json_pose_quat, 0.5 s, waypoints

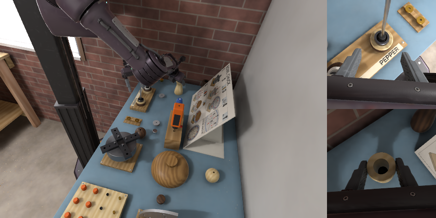R 501 123 86, 48 39 -79, 64 -77 0, 48. L 233 50 93, 26 -57 -78, -91 -42 0, 69. Base. Camera 253 -761 680, 13 73 -67, 99 -11 8
{"right": {"position": [0.501, 0.123, 0.086], "rotation": [0.110, -0.888, -0.322, -0.308], "gripper": 0.048}, "left": {"position": [0.233, 0.050, 0.093], "rotation": [0.180, 0.795, -0.509, 0.276], "gripper": 0.069}, "base": [0.000, 0.000, 0.000]}

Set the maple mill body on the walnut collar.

{"right": {"position": [0.501, 0.123, 0.151], "rotation": [0.110, -0.890, -0.317, -0.308], "gripper": 0.042}, "left": {"position": [0.233, 0.049, 0.093], "rotation": [0.174, 0.796, -0.511, 0.274]}, "base": [0.000, -0.001, 0.000]}
